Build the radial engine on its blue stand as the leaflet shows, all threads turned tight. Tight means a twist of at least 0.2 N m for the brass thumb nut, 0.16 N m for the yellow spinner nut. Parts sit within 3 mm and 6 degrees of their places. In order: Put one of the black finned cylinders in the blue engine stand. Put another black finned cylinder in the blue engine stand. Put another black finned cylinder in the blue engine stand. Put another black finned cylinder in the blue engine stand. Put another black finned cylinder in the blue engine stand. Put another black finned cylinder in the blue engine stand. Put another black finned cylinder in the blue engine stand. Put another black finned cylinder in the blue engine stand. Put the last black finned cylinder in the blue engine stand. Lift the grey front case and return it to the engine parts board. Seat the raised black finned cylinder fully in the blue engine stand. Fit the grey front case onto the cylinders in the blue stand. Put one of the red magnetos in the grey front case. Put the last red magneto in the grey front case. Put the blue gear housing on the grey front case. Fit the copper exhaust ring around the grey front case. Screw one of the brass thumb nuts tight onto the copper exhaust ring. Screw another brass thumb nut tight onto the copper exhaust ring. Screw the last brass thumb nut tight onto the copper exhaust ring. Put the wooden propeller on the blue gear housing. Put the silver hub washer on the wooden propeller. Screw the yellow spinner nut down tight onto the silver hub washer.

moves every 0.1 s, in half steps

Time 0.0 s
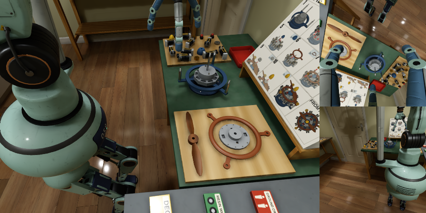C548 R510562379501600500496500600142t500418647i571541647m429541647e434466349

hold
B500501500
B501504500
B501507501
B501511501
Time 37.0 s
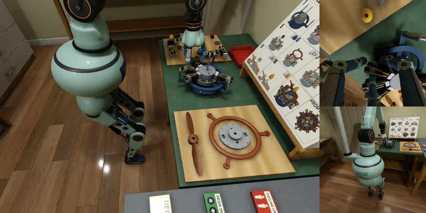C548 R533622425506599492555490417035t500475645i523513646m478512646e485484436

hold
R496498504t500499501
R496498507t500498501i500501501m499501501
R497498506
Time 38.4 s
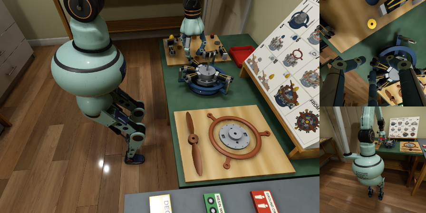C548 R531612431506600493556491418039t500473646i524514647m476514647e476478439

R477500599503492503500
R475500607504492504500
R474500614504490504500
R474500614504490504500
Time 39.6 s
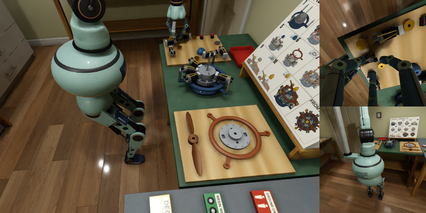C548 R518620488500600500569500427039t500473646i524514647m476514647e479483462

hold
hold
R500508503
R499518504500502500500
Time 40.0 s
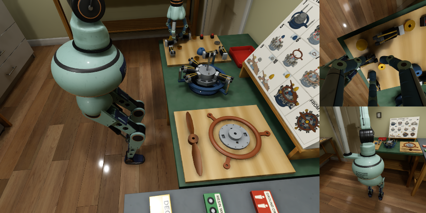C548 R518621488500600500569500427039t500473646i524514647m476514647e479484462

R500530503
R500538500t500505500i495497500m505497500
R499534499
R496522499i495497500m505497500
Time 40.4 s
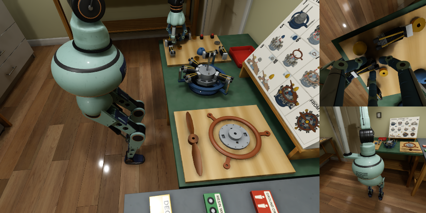C548 R517628489500600500568500427032t500476646i521512647m479512647e484488465

R496510499500500500500t500499500i495497500m505497500
Rt500507497i491495495m510494495
Rt500515494i483490490m518489490
Rt500516493i484491490
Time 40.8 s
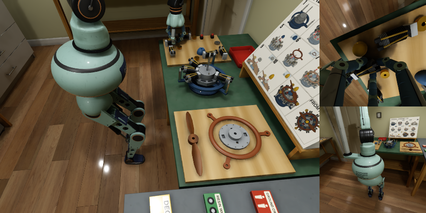C548 R517629489500600500568500427024t500477646i515509645m483510646e484488465

Rt500516494i487492493m515489491
hold
R500498500
R501488499m515488491
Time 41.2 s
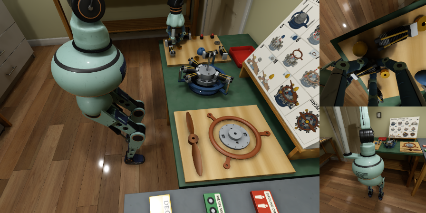C548 R517629489500600500568500427021t500479646i514508644m484511646e484488465

R505474494500498500500
R517450475500494500500
R532430453500490500500
R547422431499484501500t500516492i487491492m516486490
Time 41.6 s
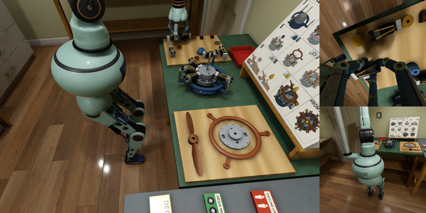C548 R521619483500600500571500430021t500479646i514508644m484511646e479483459

R556424415499480501500t500518491i485489491m518485488
R561442410499478501500t500520490i482488489m520483486
R563466411499478501500t500521489i481487488m521483485
R563486411499478501500
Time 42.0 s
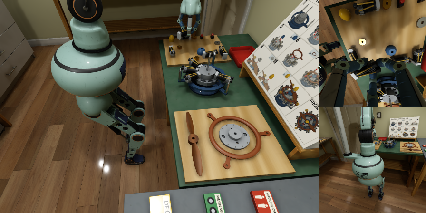C548 R533606464499600500581500442021t500479646i513508644m484510646e476479449

R563496408499478501500i482488489
R564500407499478499500
R564500409499478499500
R564500409497478500500
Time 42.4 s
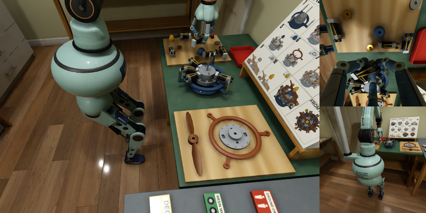C548 R547605444499600500590501456021t500479646i513508644m484510646e483483442

R563502411497478500500i483487489m521482485
R557506417500480500500
R549512426500484500500
R533526449499488499500t500516492i490491494m514485490
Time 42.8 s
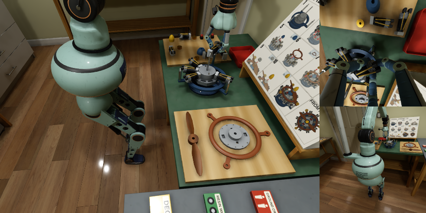C548 R559606425498600499595502470021t500479646i513508644m484510646e492490434

R520536472t500517492i488490493m516484489
R508526491499498499500t500520490i486489491m519483487
R501510499t500516492i491492494m514486490
hold
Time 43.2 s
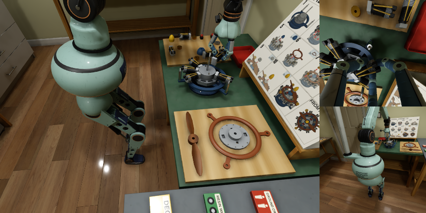C548 R562612422499600499596501473021t500479646i513508645m483509646e495494433

Rm514486491
Ri491492495
R501510501499500504500
R503524503498500509500
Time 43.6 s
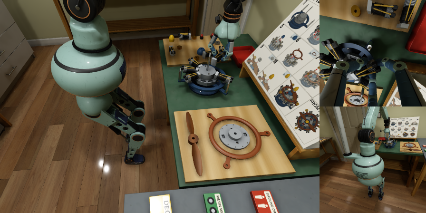C548 R562613422497600498596503473021t500479646i514508645m483509646e496494433

R504530501
R501530501
R500524500
R497520500
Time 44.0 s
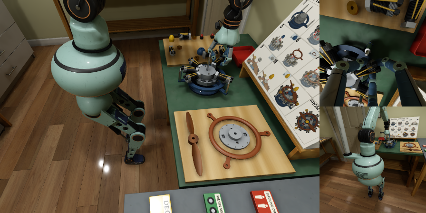C548 R562619422495600498596504473021t500479646i514508645m483509646e500499433

R499516499
R499512499
Rt500517492i491492495m513485491
Rt500518491i490491494m514484490
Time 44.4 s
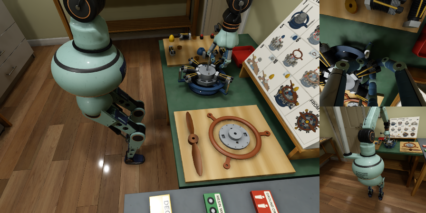C548 R562621422495600498596504473021t500479646i514508645m483509646e501500432

Rt500517492i492492495m513485491
R500500500
Rt500513494i494494497m511490494
Rt500505498i498498499m504496498
Rt500499500i501500500m499500500
Rt500497500i503501500m497501500
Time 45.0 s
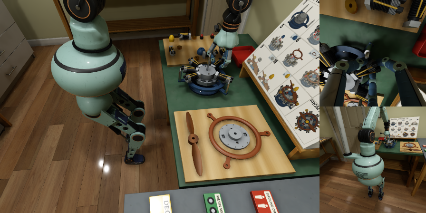C548 R562621422495600498596504473023t500478646i514508645m482510646e501500432

Rt500495500i504502500m496502500
hold
hold
Rt500501500i505503500m498501500
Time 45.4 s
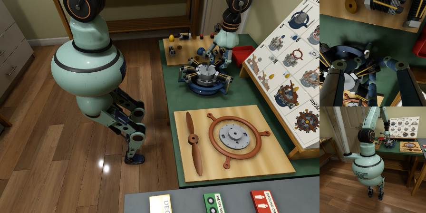C548 R562621422495600498596504473032t500473646i518510645m479512646e501500432

Rt500500501i505503501m498501500
R501500501m498502500
R503498503t500499500i503502501
R504498504
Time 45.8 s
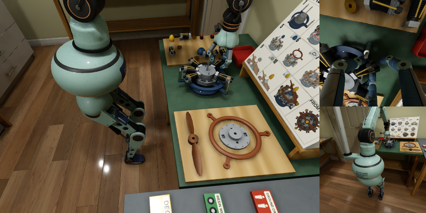C548 R562621422495600498596504473037t500473647i523513646m477513646e501500433

R506496505
hold
hold
hold
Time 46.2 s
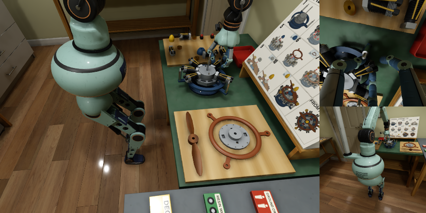C548 R563621423495600498596504473038t500473646i524513646m476514646e501500433

R500488500
R500474503
R502450504500496500500
R503434511500492500500i499500500
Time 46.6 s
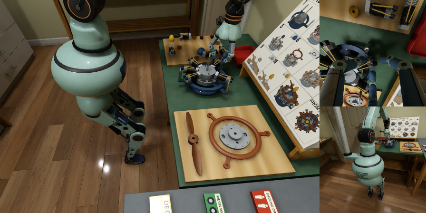C548 R563613423495600497597504475038t500473646i524513646m476514646e499497433

R510438534503478500500i500501500
R517454559503462500500
R525474582504446498500
R530496598504436498500
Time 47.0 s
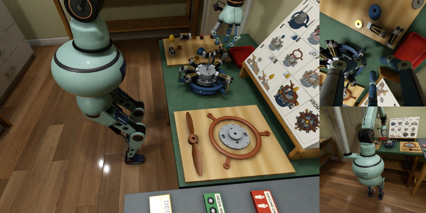C548 R567604438497600498600503507039t500473646i524514646m476514646e496493439

R531520602503432497500
R531540602504432496500i500499500
R526556587504442496500
R521562568503454497500
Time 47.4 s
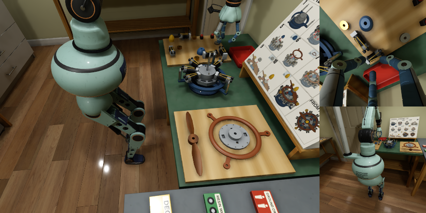C548 R574614458499600499586501552038t500473646i524513646m476514646e501500448

R513550542501472499500
R505532518501488499500
R500516503
hold
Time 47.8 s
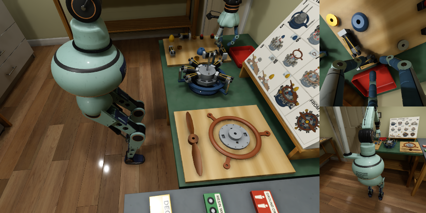C548 R575620462500600500580500559038t500473646i524513646m476514646e505506451

R500500500
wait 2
R500508497
R498516496
R499530499
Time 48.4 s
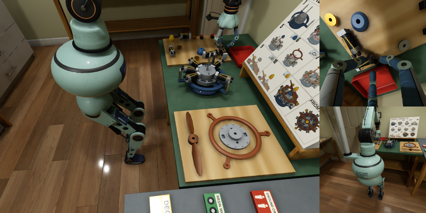C548 R575621462500600500581500559038t500473646i524513646m476514646e505506451

R499540499t500505500i496498500m504497500
R500536497m508495500
R503522494t500504500i496498500m505497500
R501510496i496498500m504498500
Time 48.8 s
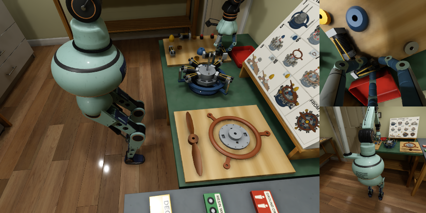C548 R575628461500600500581500559030t500477647i520511647m481511647e508510451

Rt500499500i496498500m498501500
Rt500503499i496498498m504497498
Rt500510496i489494494m512492494
Rt500511496m513492494
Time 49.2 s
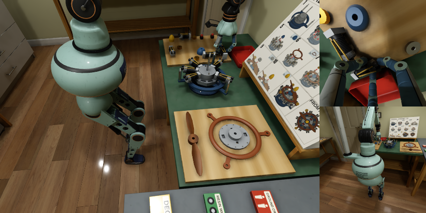C548 R575629461500600500581500559025t500478646i516509645m482511646e508510451

Rt500511495i489494494m514491493
R500498500t500514494i486492493m518489491
R500488500m518489490
R500472500501500501500t500514494i486492493m518488490
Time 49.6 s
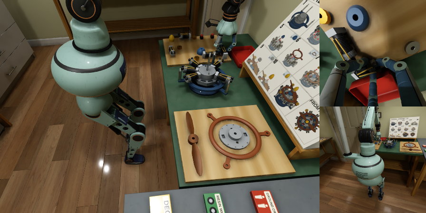C548 R575628461500600500581500559022t500479646i515508644m484511646e508510451

R499446499i485492492m518487489
R497424497t500515493
R485414484500504500500i484492491
R472414466500506500500t500516493m519486488
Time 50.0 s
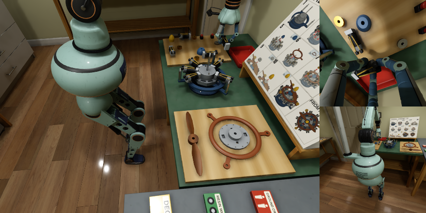C548 R573613460500600500581500558022t500479646i514508644m484511646e502501449

R452430443497510500500t500517492i483491490m520485487
R436452425497514500500t500519491i481490488m523484485
R428476415499516501500t500519490i480489487m523484484
R427496411499516501500
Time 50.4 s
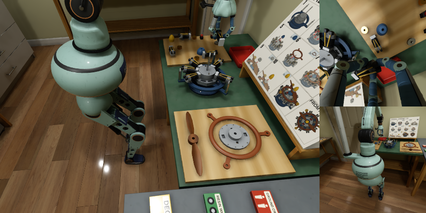C548 R561602444501600499586500550021t500480646i514508644m484511645e489488442

R433522419496514502500i481490488m523483484
R440542432496512502500
R461546456497508500500
R481538477
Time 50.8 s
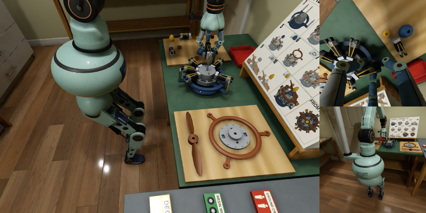C548 R548609430501600498590500543021t500480645i514508644m484511645e486485437

R493522490499502501500
hold
hold
hold
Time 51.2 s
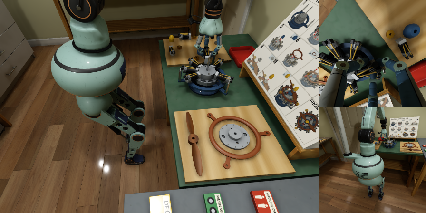C548 R547612429500600497591501542021t500480645i514508644m484511645e487486436

R501510501499502501500
R503522503496504502500
R503530503496504502500
R501530501
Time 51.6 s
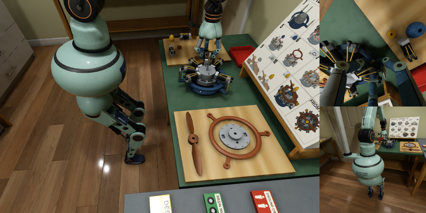C548 R548617429499600495592503540021t500480645i514508644m484511645e490488437

R500524500
R499518499
R499514499
R500512497i481491489m523482483
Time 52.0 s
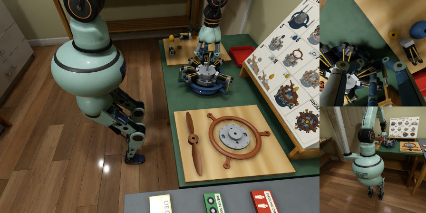C548 R548620429499600495592503540021t500480645i514508644m484510645e492490437

hold
hold
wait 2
Rt500510496i490495495m512490493
Rt500501500i499500500m501500500
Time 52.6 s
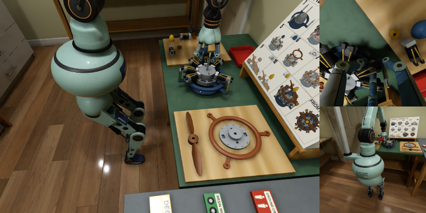C548 R548621429499600495592503540021t500480645i514508644m484510645e493491437

Rt500498500i502501500m498501500
Rt500496500i504502500m497502500
hold
hold
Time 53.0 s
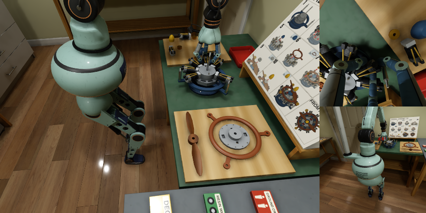C548 R548621429499600495592503540029t500476646i517510645m480512646e493491437

Ri501501500
Ri502502500m499500500
Rt500499500i504502501m498501500
R500500503t500498501i504503502m497501501
R500498506i504502502m497501501
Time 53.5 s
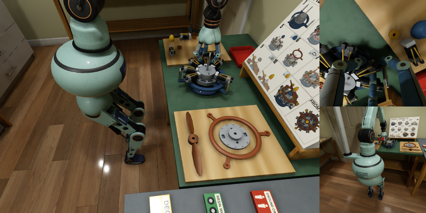C548 R548621429499600495592503540034t500474646i521512646m479513646e493491437

R500496508t500498501
R502496507t500499500
hold
hold
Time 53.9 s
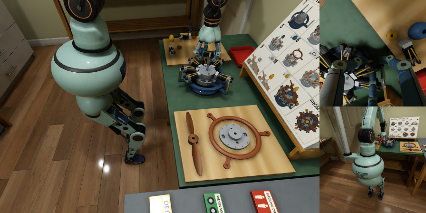C548 R548620430499600495592503540038t500473647i523513647m477514646e492490437

hold
R500486500
R500470500
R499446501
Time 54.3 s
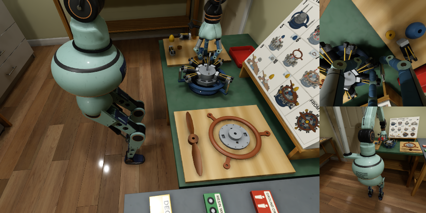C548 R548616430499600495592503540038t500473646i523513647m477514646e491489437

R502432504500496500500
R514440518501484501500
R527462538503468503500
R547496564504446501500
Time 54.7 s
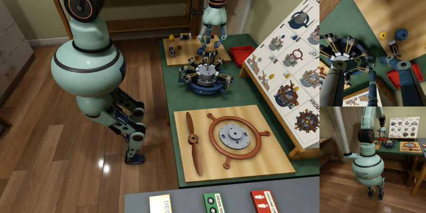C548 R552605436499600496583503555038t500473646i523513647m477514646e485485439

R560528582507430501500
R559554581507432501500
R550568570506440500500
R532558543503462497500
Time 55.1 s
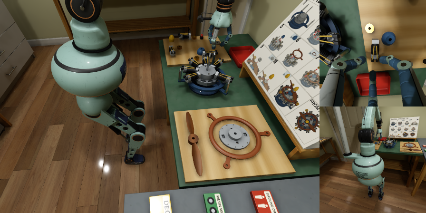C548 R563615451499600499552501585038t500473646i523513647m477514646e497495445

R514538521501482499500
R503518506
hold
hold
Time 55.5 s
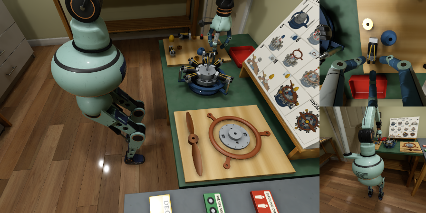C548 R565620454500600500545500589038t500473646i523513647m477514646e500499447

R500500500
R500502500501502499500
R498508496501510499500
R495516493500518500500
R497530494500514500500
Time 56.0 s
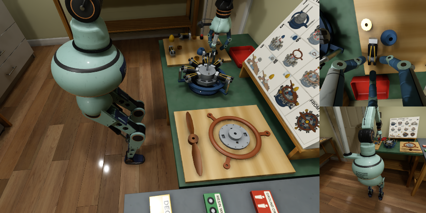C548 R564622453500600500551500586038t500473646i523513647m477514646e500499446

R500540497t500505500i495497500m504498500
R497534500
R494522500t500505500m504497500
Rt500505500i499500500m504497500
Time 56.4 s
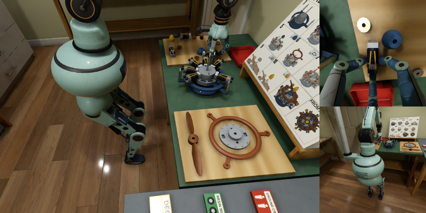C548 R564628453500600500553500585031t500477647i520512647m480512647e503503446

Rt500499500m504497500
R500502500t500503499i494496498m504498499
Rt500510496i485491493m511494494
Rt500517492i478487487m518489488
